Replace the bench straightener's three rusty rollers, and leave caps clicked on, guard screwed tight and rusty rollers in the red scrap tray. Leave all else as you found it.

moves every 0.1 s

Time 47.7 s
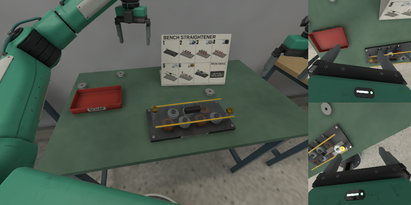C546 R614566343500600499598500482110e650550268 L476555391499600501598501482110e412539337

R499499499500500500460 L499499499500500500460
R494504498500508500460e500496500 L501502495500510500460e498496498
R486513497500521500460e501488495 L504508488500525500460e493489496
R478520495500533500460e501482493 L506512483501537500466e487481492
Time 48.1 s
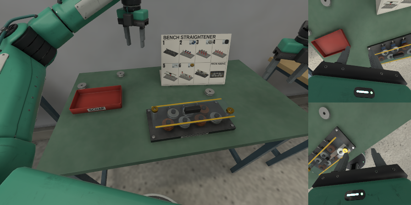C546 R610570343500600499592499462056e650547267 L477558388499600501591501459045e410536335

R474525494500539500474e500489497 L506514480501544499500e487480491
R473527494500542501500e499500502 L507516479500547499500e491493495
R472529495501544501500e498507506 L508518479499549499500e495507500
R472528496501544500500e497507508 L509518479499549500500e498514503
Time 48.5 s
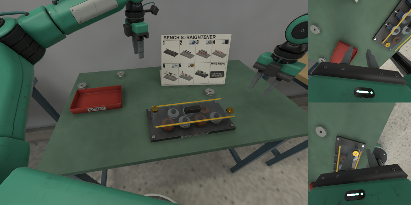C546 R599582341500600500552500415040e650545266 L481565379500600500543500410040e405533333

R472528495500544500500e496508510 L509517478500549500500e498514503
R472527495500544501500e495508511 L508516478500549499500e497513502
R472528495500544501500e495508511 L508517478500549499500e498513502
R476525495500539500500 L508517478500549500500e501513503
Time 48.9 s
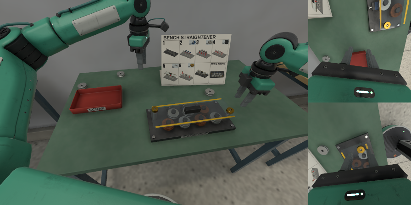C546 R587594339500600500491500400040e649548270 L485573370501600500472501404040e403538333

R479520496500532500500 L509517478500550500500e501514503
R487512497500521500500 L509517478500549500500e501515503
R494505498 L508517478500548500500e502514503
R498500499501502501500 L509516478500548500500e503512503
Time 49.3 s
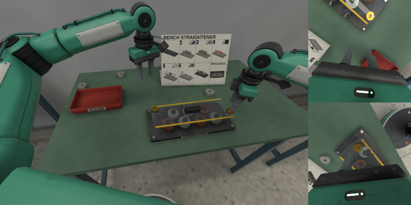C546 R582599339500600500466500406040e647550273 L489580361500600500415500448040e403544334

L509517478500549500500e504512503
R500498499 L509517478500549500500e504513503
L508518479499549499500e505514503
L508517479499549499500e505514503
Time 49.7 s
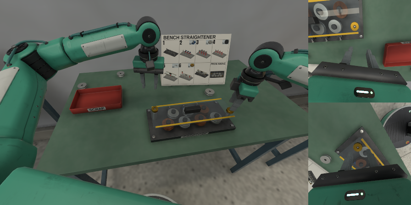C546 R582599339500600500466500406040e647550272 L493588353500600499402500518040e404549336

L508518478500550499500e506514503
L508516478500549499500e507512503
L508517479500548500500e508511503
L508516480500544500500e508510503
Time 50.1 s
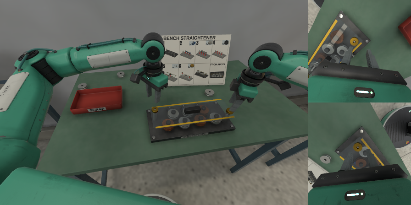C546 R583599339500600500466500406040e648550272 L497596344499600500438500579040e406554337

L507513483500538499500e507510502
L504507489500526499500
L500504494500511500500
hold
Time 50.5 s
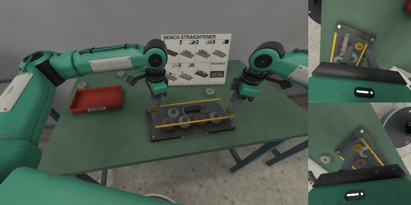C546 R582598339500600500466500406040e647550272 L499599340500600500465500594040e408556337

hold
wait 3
R499498498 L499498499
hold
hold
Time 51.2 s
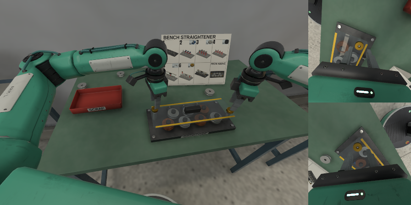C546 R582598338500600500466500406040e647550272 L499598340500600500465500594040e408556337

hold
R502506500500506499500 L499506498500506499500
R505512502499511499500 L499512498500512499500
R505516501499509500500 L499516498500510500500
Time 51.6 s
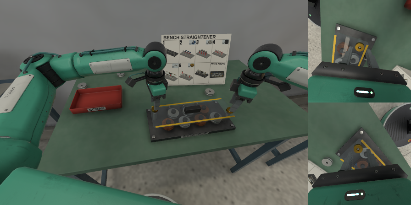C546 R583600339500600500461500408040e648551272 L499600340500600500470500596040e407558337

R503517500500505500500 L500517499501506500500
R501517499 L500518499
R499515499 L499515499
R499509499 L499509499
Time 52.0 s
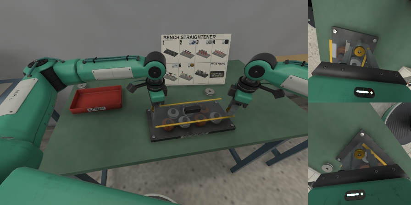C546 R584608339500600500455500411040e648554272 L499608340500600500478500598040e407562337

L499503499
hold
R499499499500501500475 L499499499500500500475
hold
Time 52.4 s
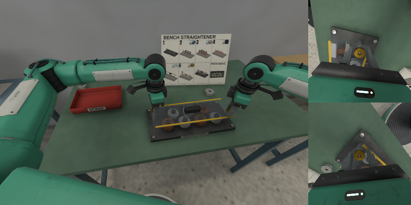C546 R584609339500600500454500411032e648555272 L499609339500600500478500598036e407563337

R499499499500500500500
R499499499
hold
hold
R499499499500477500500 L500499499500478500500
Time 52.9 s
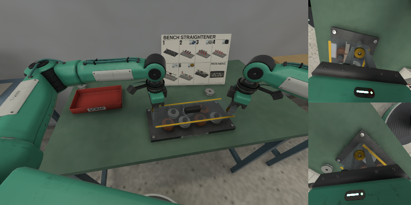C546 R584609339501600500457500410029e648555272 L499609339500600500475500597028e407563337

R499499499500454500500e499499501 L500499499500455500500e500499500
R499499499500445500500 L500499499500445500500
R499499499500445500500 L500499499500444500500
R499499499500445500500e499502502 L499499499500444500500
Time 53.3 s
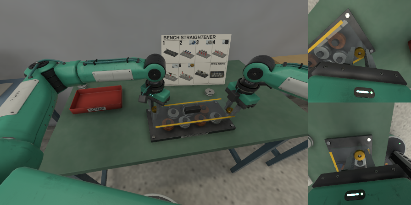C546 R585610339501600499536499407029e648555272 L499610339501600500413500549028e407563337

R499499499500444500500 L499499499500444500500
R499499499500444500500e499499501 L500499499500445500500e499502500
R499499499500444500500 L500499499499444501500
R499499499500445500500 L500499499499444501500
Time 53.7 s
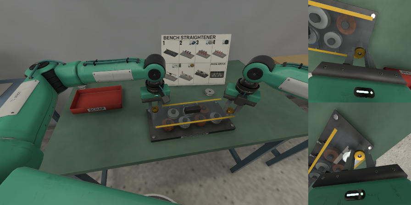C546 R585610339501600499593499463029e648555272 L499610339500600500405500469028e407564337

R499499499500444500500e499501501 L500499499500444500500e500501500
R499499499500444500500 L500499499500445501500
R499499499500444500500 L500499499500445501500
R499499499500444500500e499500501 L500499499500444500500e500500500
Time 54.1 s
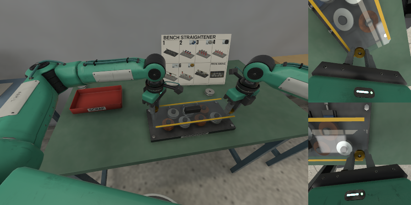C546 R585609339501600500590500543029e648556272 L498609339500600500458500409028e407564337

R499499499500444500500 L500499499500444500500
R499499499500445500500 L500499499500444500500
R499499499500444501500e500501500 L500499499500444500500
R499499499500444500500 L500499499499444500500
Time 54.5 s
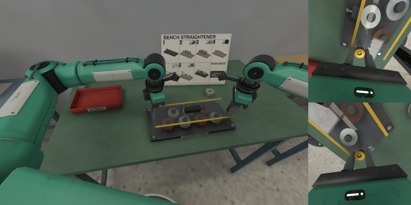C546 R585609339500600500529500596029e648555272 L498609339501600501539500408028e407564337

R499499499500444500500 L500499499499444500500e500501500
R499499499500445500500 L500499499499445500500
R499499499500444500500 L500499499500444500500
R499499499500444500500e499502502 L500499499500444500500
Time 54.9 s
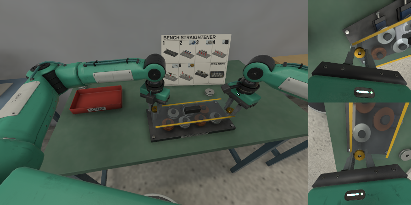C546 R585609339501600499450501587029e648556272 L498609339500600500594500466028e407565337

R499499499500444500500 L500499499500444500500
R499499499500444500500e499499502 L499499499499444500500e501503500
R499499499500444500500 L499499499499445500500
R498499499500444500500 L499499499500445501500
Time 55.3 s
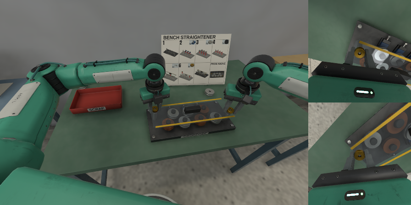C546 R584609339501600499405501532029e648556272 L498609339501600500593499536028e407566337

R499499499500444500500e500500502 L499499499500444501500e503498501
R499499499500445500500 L499499499500444501500
R499499499500449500500 L499499499499448500500
R499499499500467501500 L499499499499467500500
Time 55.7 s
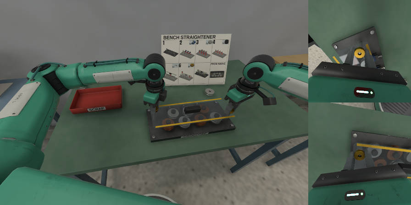C546 R584609339501600499414500448029e648556272 L498609339501600500533499595028e407566337

R498499499500487501500 L499499499500488500500
hold
hold
R499499499500501500515 L499499499500500500515
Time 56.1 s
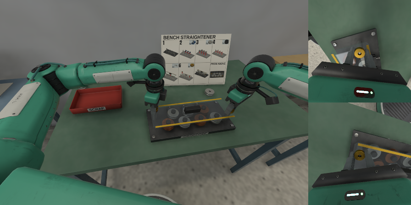C546 R584609339501600500417500444029e648556272 L498609339501600500528499596030e407566337

R499499499500501500513 L499499499500500500514
hold
R499499500
R499499500500504501500 L499499499500504500500
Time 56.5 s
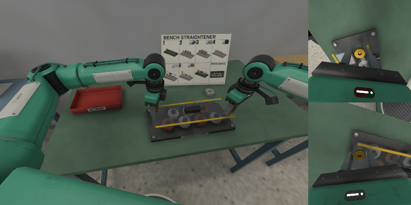C546 R584609339501600499417500445042e648556272 L499609339501600500528500596042e407566337

R499499499500523500500e499499502 L499499499500523500500
R500499499500544500500 L499499499500544500500
R499499499500554500500e499498501 L500500499500554500500
R499500499500556500500 L500500499500556500500e501499501
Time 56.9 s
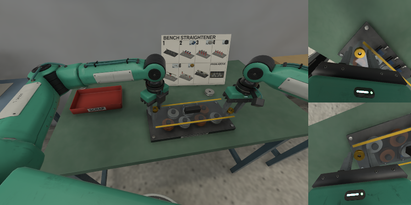C546 R584609339500600500400500506042e648556272 L499609339500600500581500559042e407566337

R499498499500556500500 L499499499500556499500
R499498499500556500500 L499498499500556499500
R500499499500556500500 L499499499500556500500
R500499499500556500500e499499503 L500499499501556500500e502496501
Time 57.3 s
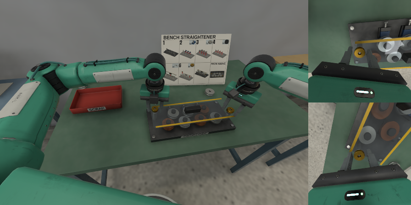C546 R584609339500600500429500571042e648556272 L499609339500600500600500491042e407565337

R500499499499557500500 L500499499500557499500
R499499499499557500500 L499499499500557499500
R499499499500556500500e498499503 L498500499500556500500
R499499499500556500500 L499500499501556500500
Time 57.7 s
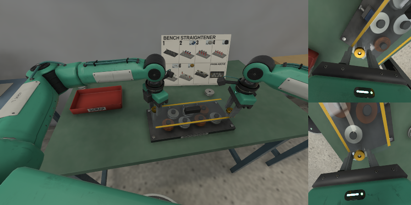C546 R584610339500600500516500599042e648557272 L498610339500600500551500414042e407565337

R499499499500556500500 L500499499501556500500
R499500499500556500500e499499502 L499499499500557500500e502501501
R499499499500556500500 L499498500500556499500
R499498499500557500500 L499499499500557499500e500498500
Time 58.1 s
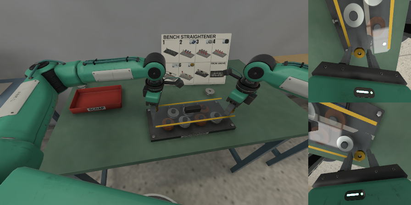C546 R584609339500600500584500555042e648555272 L498608339501600500470500404042e407564337

R499498499499557500500 L499499499500557500500
R500500499499557500500 L500499499501557500500
R500500499500557500500e499501502 L500500499500556499500
R499499499500556500500 L499499499500556499500
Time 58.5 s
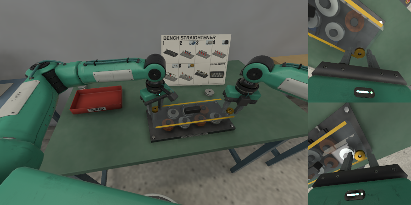C546 R584610339501600499597499474042e648556272 L499610339500600500409500458042e407565337

R499498499500556500500e500498500 L499499499500557499500
R499499499500557500500 L499500499501557500500e501499501
R500498500500557500500 L499499500501556500500
R499498499500552500500 L500498499500552499500
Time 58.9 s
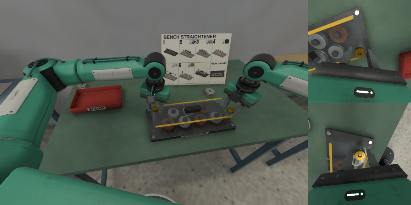C546 R584608339500600499554499416042e648554272 L499608339500600500405500530042e407562337

R499499499500532500500 L500499499500533499500
R499500499501512500500 L499499499
hold
R499499499500500500500 L499499499500500500500
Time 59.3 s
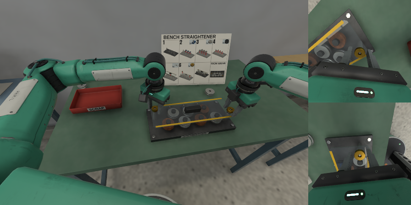C546 R584609339500600500527500404042e648555272 L499608339501600500418500557042e407562337

hold
R499499499500500500482 L499500499500500500482
hold
L500499499
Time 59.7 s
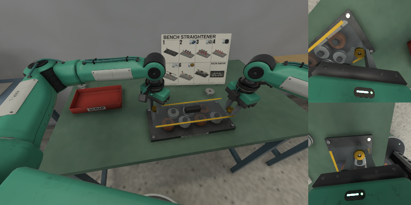C546 R584609339500600500527500404029e648555272 L498608339501600500418500557029e407562337

L500499499
R500499500500487500500e499498502 L500499499500487500500
R500499500500465500500 L500499499500465500495
R500499500501450500500 L500499499500449500500
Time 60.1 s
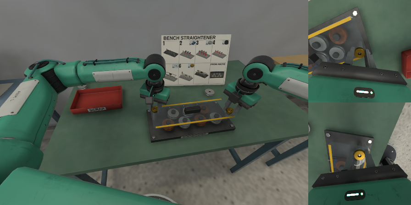C546 R584610339500600499557499418029e648555272 L499609339501600500404501526029e407563337

R499499500501444500500e499500502 L500499499500444500500e500503500
R499499500501443500500 L500499499500444501500
R499499500501443500500 L500499499499444501500e502499501
R499499500501443500500e499499501 L500499499499444500500
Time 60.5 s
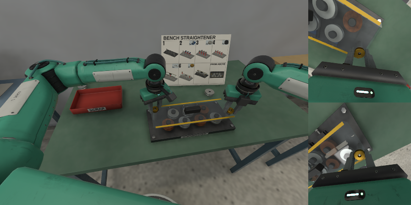C546 R585609339500600499599500487029e648555272 L499609339500600500416500446029e407563337

R499499500501443500500 L499499499500444500500
R499499500500443500500 L499499499500443501500
R498499500500443500500 L499499499500443501500
R498499500501443500500e499500502 L499499499500444500500e501499500
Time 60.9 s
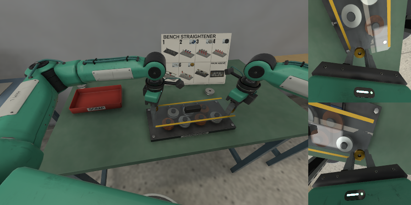C546 R585608339501600499577500564029e648555272 L498608339500600500483500401029e407563337

R498499500501442500500 L499499499500443500500
R498499500501442500500 L499499499500443500500
R498499500500443500500e499501502 L499499498499444500500
R498499500501443500500 L499499498499443500500
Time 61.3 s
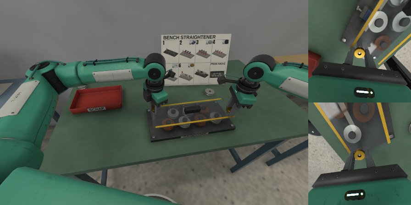C546 R585609339501600499502501600029e648556272 L498609339500600500562500422029e407564337

R497499500501443500500 L499499498500444500500
R497499499500443500500e499501501 L499499498500444500500e500501500
R497499499500442500500 L499499498499443500500
R498499499500442500500 L499499498499443500500
